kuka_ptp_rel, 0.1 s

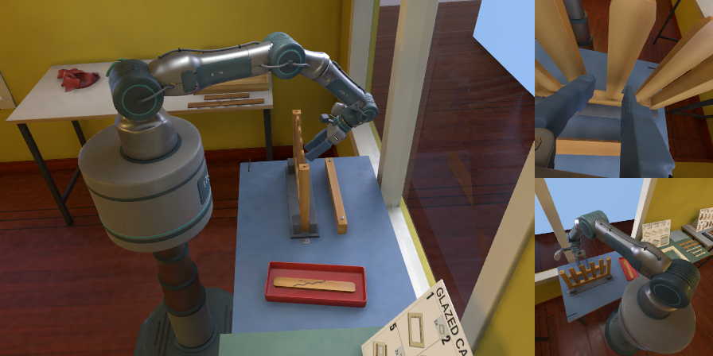R joints -20 84 53 19 88 20, 506 264 204, -73 8 -68, 13 99 -2, 45. Torso joints 405. Camera 382 -1001 1119, -2 77 -64, 100 -2 -6

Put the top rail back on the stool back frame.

PTP_REL {A1 0.62, A2 -1.00, A3 1.78, A4 -1.54, A5 -3.90, A6 7.42}
